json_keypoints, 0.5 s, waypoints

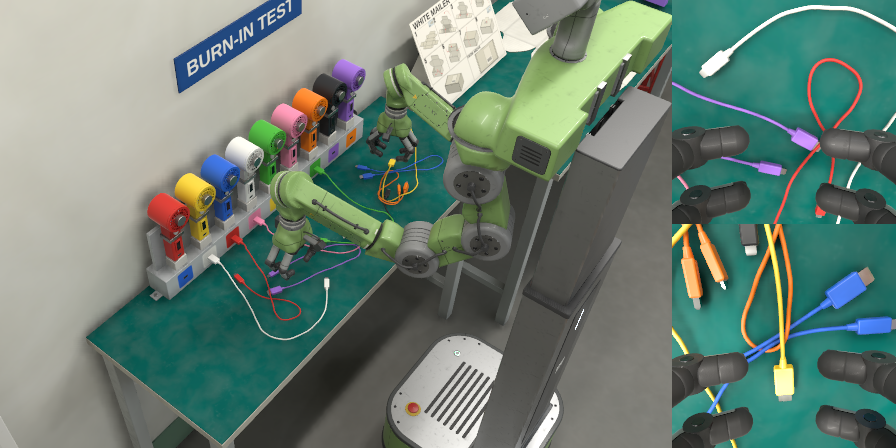R 500 -182 57, -1 3 -100, 95 32 0, 37, tips 18 -27 130, 18 26 130, -18 26 130, -18 -27 130. L 427 338 110, 0 0 -100, 0 100 0, 38, tips 18 27 131, 18 -27 131, -18 -27 130, -18 27 130. Base. Camera -351 1248 1531, 40 -55 -73, -79 -61 3
{"right": {"points": [501.4, -186.2, 176.6, 473.1, -191.4, 56.7, 527.2, -173.0, 56.7], "thumb": [18.4, -26.7, 130.2], "index": [18.4, 26.4, 130.4], "middle": [-18.4, 26.4, 130.4], "ring": [-18.4, -27.0, 130.3]}, "left": {"points": [426.4, 338.6, 229.6, 426.8, 367.5, 109.6, 426.8, 309.3, 109.7], "thumb": [18.1, 27.0, 131.1], "index": [18.4, -27.1, 130.7], "middle": [-18.4, -27.4, 130.3], "ring": [-18.4, 27.3, 130.3]}, "base": [0.0, 0.0, 0.000]}

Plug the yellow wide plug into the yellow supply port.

{"right": {"points": [503.1, -193.4, 119.7, 477.8, -184.6, 0.9, 516.8, -170.7, 0.9], "thumb": [18.4, -19.5, 130.0], "index": [18.4, 16.6, 129.2], "middle": [-18.4, 16.6, 129.2], "ring": [-18.4, -17.4, 129.1]}, "left": {"points": [426.4, 338.6, 229.6, 426.9, 367.5, 109.5, 426.8, 309.1, 109.7], "thumb": [18.7, 27.8, 131.0], "index": [18.4, -26.7, 130.5], "middle": [-18.4, -27.9, 130.2], "ring": [-18.4, 27.6, 130.2]}, "base": [-0.1, 0.0, 0.000]}
